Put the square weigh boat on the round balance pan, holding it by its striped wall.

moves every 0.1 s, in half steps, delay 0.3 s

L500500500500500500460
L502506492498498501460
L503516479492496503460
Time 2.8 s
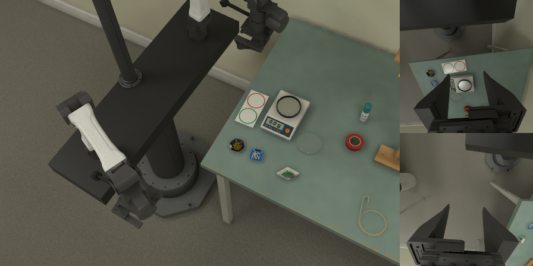C561 R418864387500600499558501582075 L514848525500600500558500582075

L507532458486494504468
L510546437480492506500
L512558419474488507500
L514568406469486508500
L515574400468486509500
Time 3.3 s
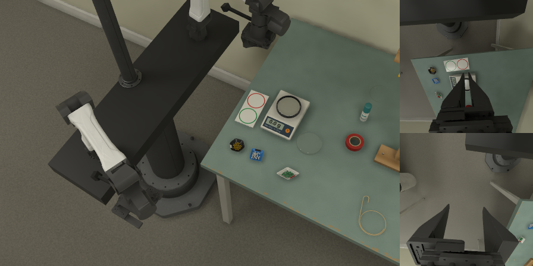C561 R418864387500600500558501582075 L515852520499600494556506583009

L516576398467486511500
L516576395467484511500
L515576396467484511500
L516576398466484510500
L513578397466486510500
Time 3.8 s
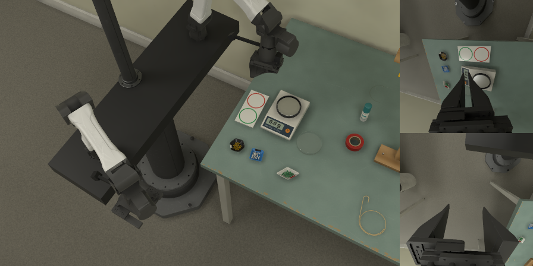C561 R418864387500600499558501582075 L519869497494595468545531584009

L511580401466486510500
L507584403467486511500
L502580413469486510500
L496570427473488510500
L494558445479492508500
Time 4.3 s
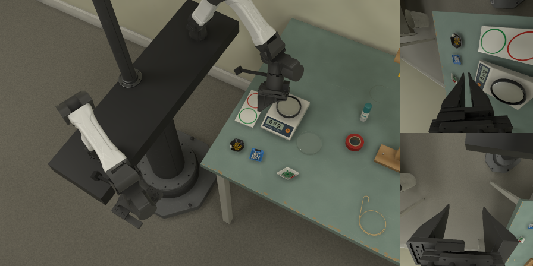C561 R418864387500600499558501582075 L523887473494582443532556576009

L493546462487494506500
L493532478
L494520487
L496512493498500501500
hold
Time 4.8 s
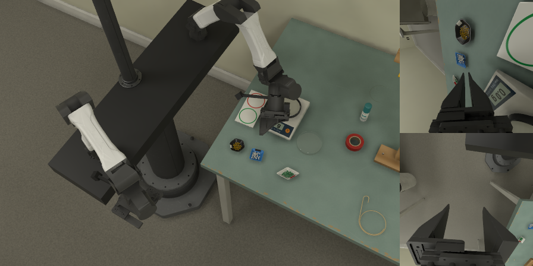C561 R418864387500600499558501582075 L523901459495570429523570567009

hold
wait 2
L495508492499500498500
L492516484498500497500
L490524473496500493500
L489528467495502492500
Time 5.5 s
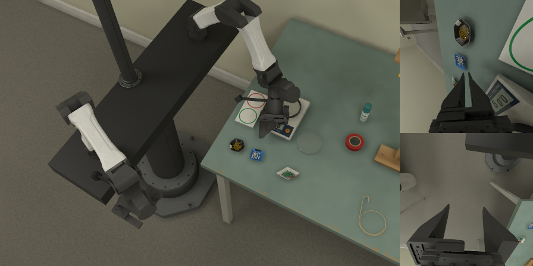C561 R418864387500600499558501582075 L522903457495569428523571567009

L490526466495502492500
L492522472496500493500
L493518478
L497512483
L497508488
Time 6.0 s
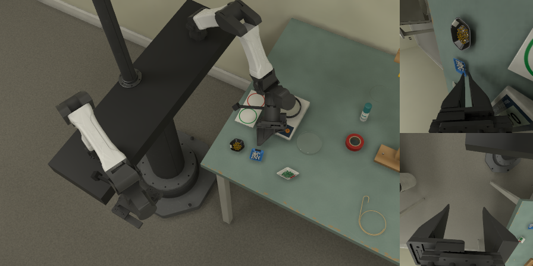C561 R418864387500600499558501582075 L520908451498567426527572564009

L499506491
hold
hold
hold
L498504497499500498497
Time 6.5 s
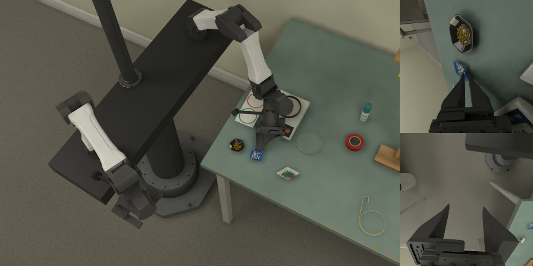C561 R418864387500600499558501582075 L519910448498567425528572564009

L498506497
L499506498502500499497
L502504499
hold
L500508504503498501507
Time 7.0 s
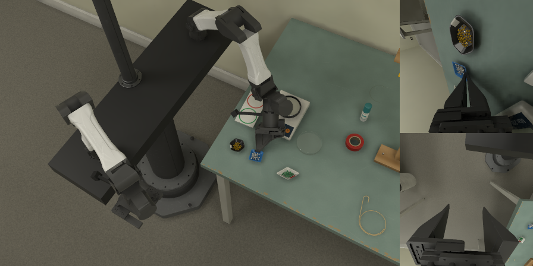C561 R418864387500600499558501582075 L519910447498566425528573563001

hold
hold
hold
hold
hold
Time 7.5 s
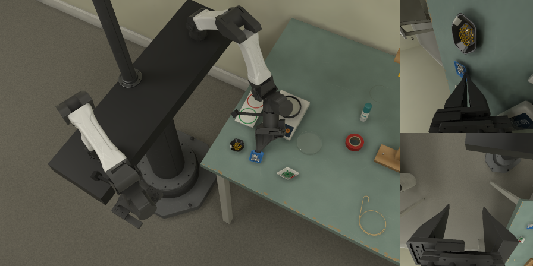C561 R418864387500600499558501582075 L519910447498565424528573562001

L503502508500500500490
L504494510498500501507
L503478512497500502500
L508460516496500500500
L515442524
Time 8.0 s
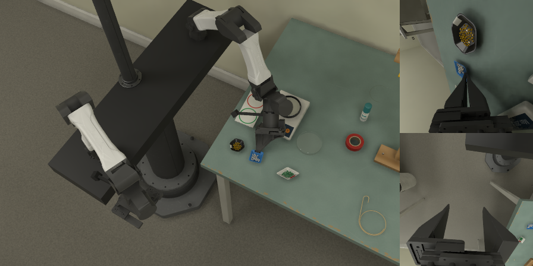C561 R418864387500600499558501582075 L520910447498565424528574562001

L522430531498502501500
L534428547
L547436563
L555454576
L560472583
